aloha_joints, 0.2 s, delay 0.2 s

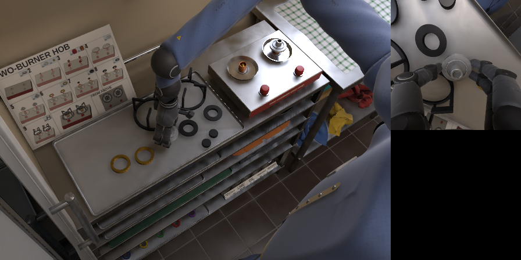R joints 95 21 -118 106 -64 -3 59, 681 -29 48, 0 1 -100, -42 91 1, 58, tips 0 -41 177, 15 40 178, -15 40 178. Torso joints 832. Base. Camera 143 457 1229, 34 -40 -85, -71 -70 4
[1.659, 0.369, -2.052, 1.856, -1.111, -0.051, 1.024, 0.38, 0.000, -0.041, 0.177, 0.015, 0.040, 0.178, -0.015, 0.040, 0.178, 0.832, 0.000, 0.000, 0.000]

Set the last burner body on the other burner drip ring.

[1.684, 0.366, -2.060, 1.867, -1.107, -0.032, 1.035, 0.29, 0.000, -0.025, 0.174, 0.015, 0.028, 0.176, -0.015, 0.028, 0.176, 0.829, 0.000, 0.000, 0.000]
